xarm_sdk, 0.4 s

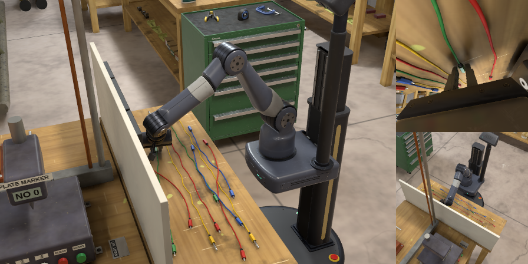R 550 -40 16, -10 -57 -82, 99 -17 0, 19. Base. Camera 890 1478 1051, -27 -80 -53, -94 33 -3
arm.set_servo_cartesian([550.4, -40.0, 15.5, 179.9, 35.1, 80.0])
arm.set_gripper_position(145)
base.move(0.0, 0.0, 0.0)

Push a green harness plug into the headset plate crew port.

arm.set_servo_cartesian([549.7, -40.4, 11.2, 180.0, 34.6, 80.1])
arm.set_gripper_position(107)
base.move(0.1, -0.2, 0.0)
